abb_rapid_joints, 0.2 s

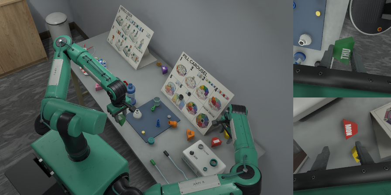R joints 107 41 -117 80 -74 77 61, 687 -317 111, -1 1 -100, 47 88 0, 60. L joints 115 40 -97 136 110 -82 -4, 361 121 200, 0 -2 -100, -99 13 0, 37. Torso joints 555. Base. Camera -113 -476 1239, 49 43 -76, 67 -74 1
T_ROB_R: MoveAbsJ [106.8,41.5,-116.8,79.5,-73.9,77.4,61.1], vmax, fine, tool0;
T_ROB_R: g_MoveTo 59.9;
T_ROB_L: MoveAbsJ [114.8,40.3,-96.7,136.0,109.7,-82.4,-4.1], vmax, fine, tool0;
T_ROB_L: g_MoveTo 36.9;
Set_torso [555.2];
Set_base [0.0,0.0,0.0];

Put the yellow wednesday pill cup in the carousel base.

T_ROB_R: MoveAbsJ [104.0,36.3,-117.2,70.0,-72.5,76.5,76.8], vmax, fine, tool0;
T_ROB_L: MoveAbsJ [114.8,40.4,-96.7,136.0,109.7,-82.4,-4.2], vmax, fine, tool0;
T_ROB_L: g_MoveTo 26.9;
Set_base [0.0,-0.1,0.0];
